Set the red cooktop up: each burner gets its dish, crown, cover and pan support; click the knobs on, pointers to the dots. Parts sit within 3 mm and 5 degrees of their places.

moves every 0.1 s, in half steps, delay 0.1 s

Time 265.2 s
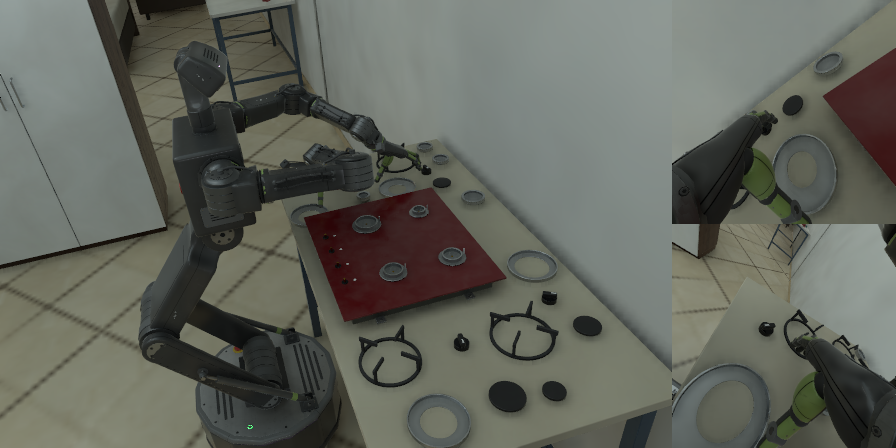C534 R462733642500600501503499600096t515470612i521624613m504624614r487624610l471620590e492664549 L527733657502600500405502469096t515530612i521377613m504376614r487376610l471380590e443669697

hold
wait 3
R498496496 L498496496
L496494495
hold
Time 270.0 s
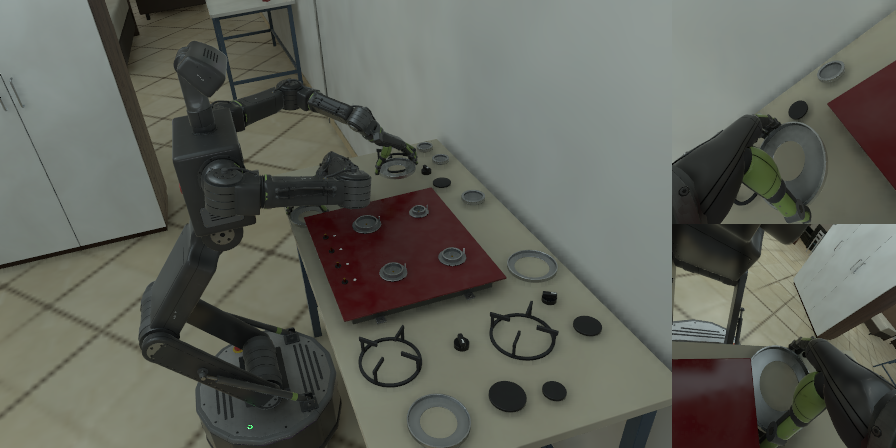C534 R450744629497600501407497537096t515473615i521616619m504618619r487616616l472611597e490678551 L526725657501600500405501469096t516522618i521384619m504385621r487390621l472396602e442666698

R500500497500500497500t500503501i500495501m500499499r500495503l500498501
Rt500501500i500494502
hold
R501492496t500507503i499490505m500495503r500495502l500497502
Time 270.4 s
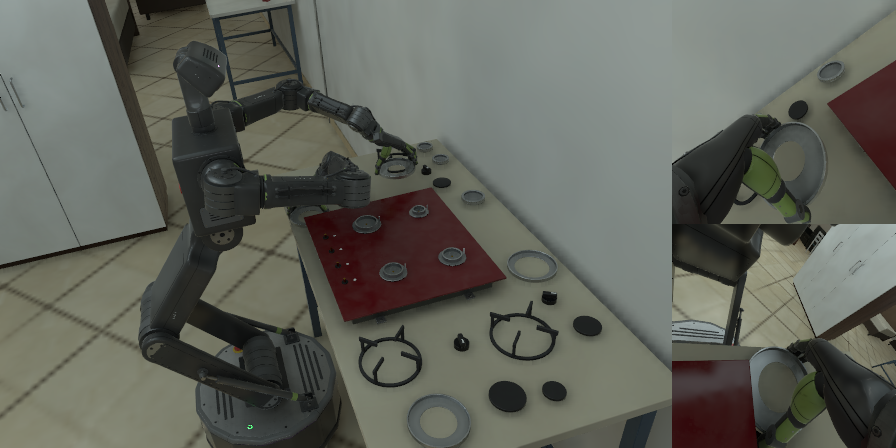C534 R450744629497600501407497537096t515474615i521615619m504616619r487610620l472606600e490677551 L526725657501600500405501469096t515522618i521385619m504385621r488390621l472396602e442666698

R501478496t500508504i499489505m500494504
R502456494t500509504m500494503r500499500
R505438493500502500500i499489504r501499500l500499501
R514420488500508500500t498509503m500495501r501498501 Lt496490503
